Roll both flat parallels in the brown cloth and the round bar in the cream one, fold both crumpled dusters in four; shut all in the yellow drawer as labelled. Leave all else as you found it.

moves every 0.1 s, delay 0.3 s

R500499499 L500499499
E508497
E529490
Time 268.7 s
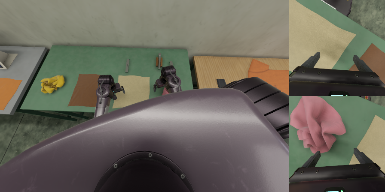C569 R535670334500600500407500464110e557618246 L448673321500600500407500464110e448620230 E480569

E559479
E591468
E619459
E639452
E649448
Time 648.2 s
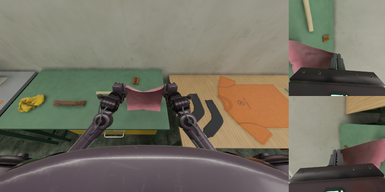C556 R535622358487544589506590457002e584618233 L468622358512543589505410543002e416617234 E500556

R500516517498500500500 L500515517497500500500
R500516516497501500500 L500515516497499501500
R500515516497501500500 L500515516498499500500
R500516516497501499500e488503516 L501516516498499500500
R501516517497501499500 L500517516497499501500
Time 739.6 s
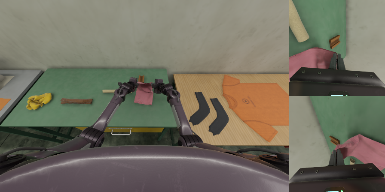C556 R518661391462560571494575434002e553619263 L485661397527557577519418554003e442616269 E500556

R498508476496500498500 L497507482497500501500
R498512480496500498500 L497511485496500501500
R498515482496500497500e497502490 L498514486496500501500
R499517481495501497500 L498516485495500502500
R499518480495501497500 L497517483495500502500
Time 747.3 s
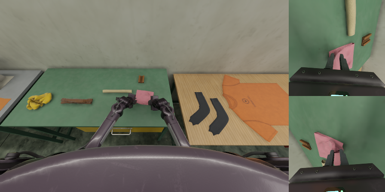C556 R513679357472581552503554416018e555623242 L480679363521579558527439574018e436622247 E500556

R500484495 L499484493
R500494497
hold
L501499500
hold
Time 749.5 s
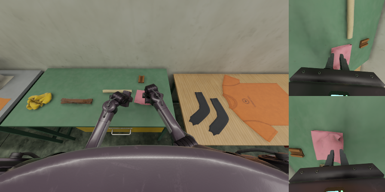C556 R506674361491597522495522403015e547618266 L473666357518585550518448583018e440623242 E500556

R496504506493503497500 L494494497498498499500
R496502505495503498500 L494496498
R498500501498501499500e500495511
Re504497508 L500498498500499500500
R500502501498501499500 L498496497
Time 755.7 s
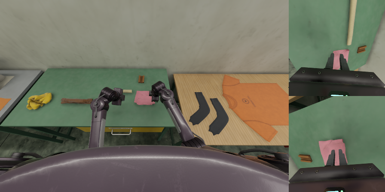C556 R522664359492595531493530405012e559621258 L466658355513592538507461592026e449623247 E500556

R513492492506498502500 L523515511489494502504
R512492492505498502500 L522515510490494502500
R510492493505498502500 L520514509491495502504
R509493494504498502500 L518514508492496502500
R507495494503499501500 L516514507493496501503
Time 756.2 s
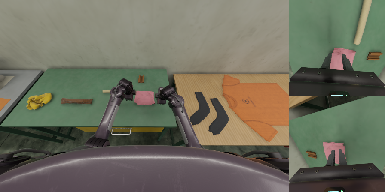C556 R530660354486590541495541409012e561623246 L479668362504599516496484599034e451617267 E500556

R506496495503499501500 L513513506495497501500
R505496496502499501500 L511512504496498501504
R502497497 L509512502497498500500
R501498498501500500500 L507513502
L504514501500500500500
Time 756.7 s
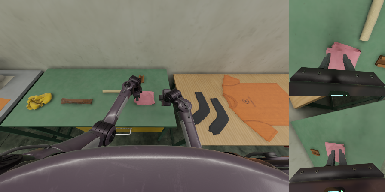C556 R534657352483587546496546411012e559623240 L488676366500600503490497599045e457610280 E500556

L504514500
L503515500
L502513500
L502509499
L501505499
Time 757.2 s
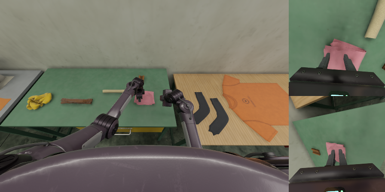C556 R535657352483587547496547412012e559623239 L491684368500600501489499599045e459605285 E500556

hold
hold
L499499499
L498500501500501500500
L497499502500503500500
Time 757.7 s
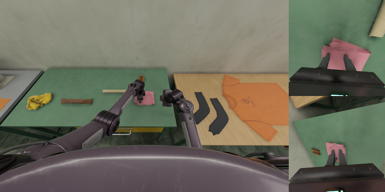C556 R535657352483587547496547412012e559623239 L491687368500600502489498599045e460604286 E500556

L496499502500504500500
L495499503500504500500
L494499503500504500500
L494499503501504500500
L495499503501504500500
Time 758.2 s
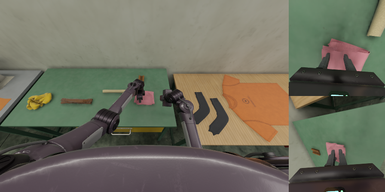C556 R535657352483587547496547412012e559623239 L490688369500600501493499600045e460602289 E500556

L495499503500504500500
L495499502500503500500
L496499501500502500500
L496498500
L498494498501501500500
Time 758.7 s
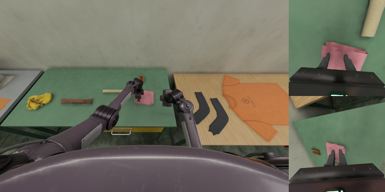C556 R535657352483587547496547412012e559623239 L488688372500600501501499600045e459599292 E500556

L498489496
R499499498 L498484496
L497482496
L495481495501500499500
L490481494504500499500
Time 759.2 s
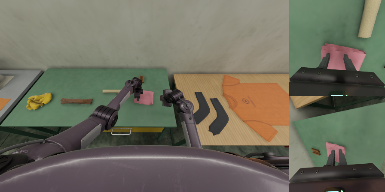C556 R535657352483587547496547412012e559623239 L487683372500600502503498600045e457602289 E500556

L485480491507501498500
L480479488509502497500
L475478485511502497500
L471476483513502497500
L469474482514502497500
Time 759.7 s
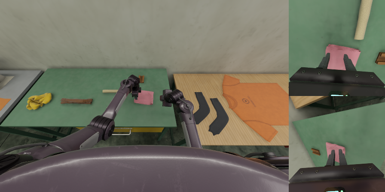C556 R534657352483587547496547412012e559623239 L480673368503599512504488599045e451613276 E500556

L472477484513502497500e492513461
L484488491
L496497498502501499500
hold
hold
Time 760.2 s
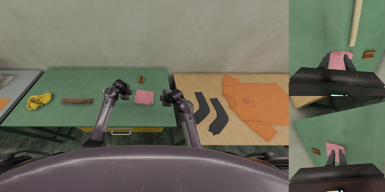C556 R535656352483587547496547412012e560623240 L467661361508594533506467594045e446621257 E500556

hold
hold
R499498497
hold
hold
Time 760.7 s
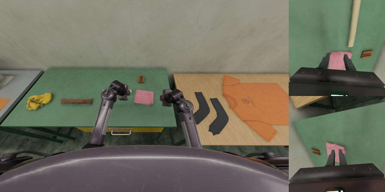C556 R535657352483587547496547412012e560623239 L467661361509594533507466594045e446621256 E500556

R500500499
hold
hold
B500501500
B500505500
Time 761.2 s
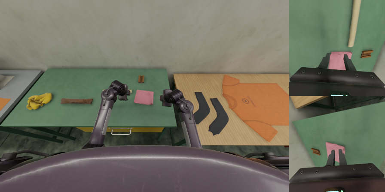C556 R534657352483587547496547412012e560623239 L467661361509594533507466594045e446621256 E500556

B500510500
B501514500
B501518500
B501522500
B501526500
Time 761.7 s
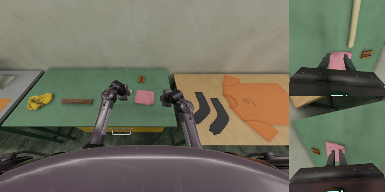C556 R534657352483587547496547412012e558623240 L466661361509594533507466594045e444621256 E500556

B502529500
B502533500
R499499499 B502537500
B502540500
B502543500
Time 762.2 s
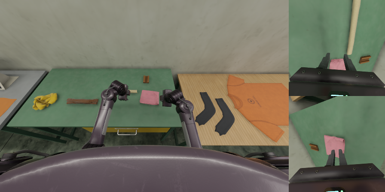C556 R534657352483587547496547412012e559623239 L466661361509594533507466594045e445621256 E500556

B502547500
B502550500
B503552500
B503555500
B503557500
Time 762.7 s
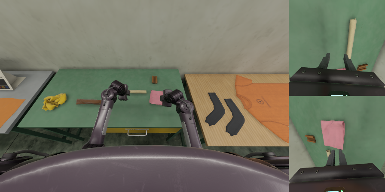C556 R534657352483587547496547412012e556623239 L466661361509594533507466594045e442621256 E500556

B503559500
B503562500
B503563500
B503564500
B503566500
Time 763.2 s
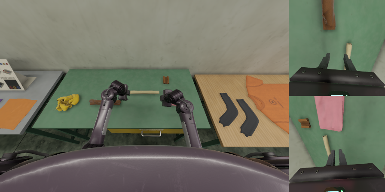C556 R534657352483587547496547412012e559623239 L467661361509594533507466594045e445621256 E500556

B504567500
B504567500
B503567500
B503567500
B504567500
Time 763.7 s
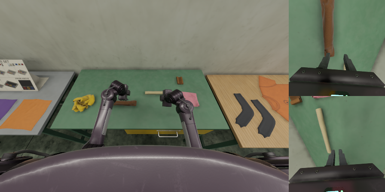C556 R534656352483587547496547412012e556623240 L467661361509594533507466594045e442621256 E500556

B504567499
B503566500
B503565500
B503564500
B503563500
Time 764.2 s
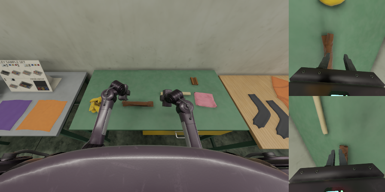C556 R534656352483587547496547412012e556623239 L467661361509594533507466594045e442621256 E500556

B503561500
B503559500
L501499499 B503557500
B503554500
B503552500
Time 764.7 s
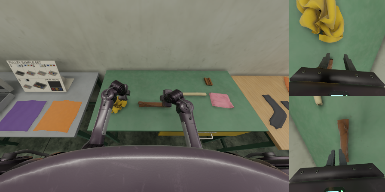C556 R535656352483587547496547412012e557623240 L467661361509594533507466594045e443621256 E500556

B502549500
B502546500
B502543500
B502540500
B502536500
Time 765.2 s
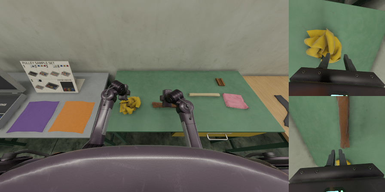C556 R535656352483587547496547412012e560623239 L467661361509594533507466594045e447621256 E500556

B502533500
B501529500
B501525500
B501521500
B501517499
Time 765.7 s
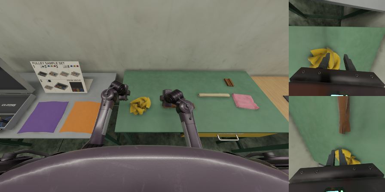C556 R535656352483587547496547412012e559623239 L467661361509594533507466594045e445621256 E500556

B501513500
B501509500
hold
hold
hold
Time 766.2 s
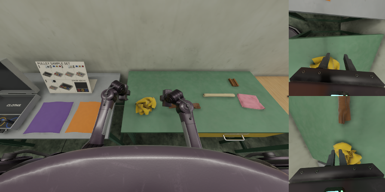C556 R535656352483587547496547412012e560623239 L467661361509594533507466594045e447621256 E500556

hold
hold
hold
R501500499500499500503 L505501497497494497500
R503500498 L512503495493488495497
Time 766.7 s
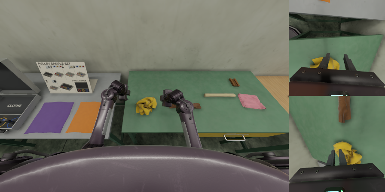C556 R534656352483587547496547412012e559623239 L467661361509594533507466594045e446621256 E500556

R505500497501499500500 L515503494492486494500
R505500498501498500505 L516503495493486494500
R504500498500498500500 L515503494493487494500
R502500498500498500500 L513503495493488495500
R501500498 L507502497496492497500
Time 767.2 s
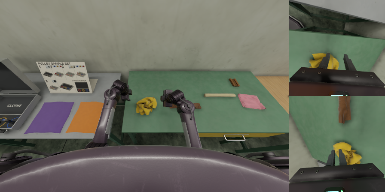C556 R536657351482586547498548412017e558623238 L473663359512596525485477596042e452621258 E500556

L502500498499497499500
Le497498507
R500499498500500500503 L500499499500500500497
L503500498498497498500
R502500498500499500500 L509502495495491495500
